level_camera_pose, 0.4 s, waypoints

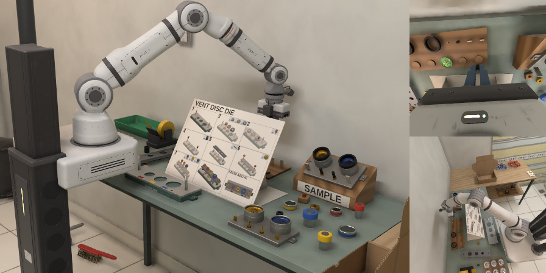R 256 587 1879, -1 100 0, 74 1 -68, 9. Base. Camera 740, 0 30 95, 100 -2 0
R564647720499600500574501432009 B500500500

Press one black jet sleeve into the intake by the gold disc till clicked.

R578634686499600500573501432000
